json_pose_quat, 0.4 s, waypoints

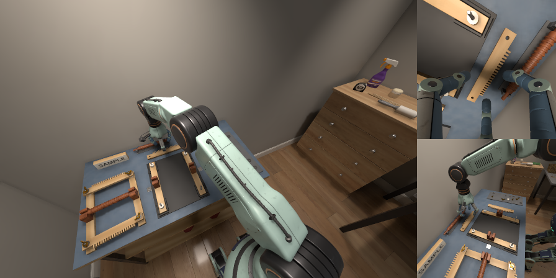R 631 187 82, -1 0 -100, 100 -5 -1, 63, tips 0 -39 146, 35 20 147, -34 20 146. Base. Camera 44 177 710, 61 -28 -74, -42 -91 0
{"arm": {"position": [0.631, 0.187, 0.082], "rotation": [0.003, -0.723, -0.691, 0.005], "gripper": 0.063, "thumb": [0.000, -0.039, 0.146], "index": [0.035, 0.020, 0.147], "middle": [-0.034, 0.020, 0.146]}, "base": [0.000, 0.000, 0.000]}

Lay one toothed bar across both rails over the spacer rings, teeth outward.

{"arm": {"position": [0.651, 0.183, 0.048], "rotation": [0.001, -0.709, -0.705, 0.000], "thumb": [0.000, -0.040, 0.146], "index": [0.036, 0.021, 0.146]}}
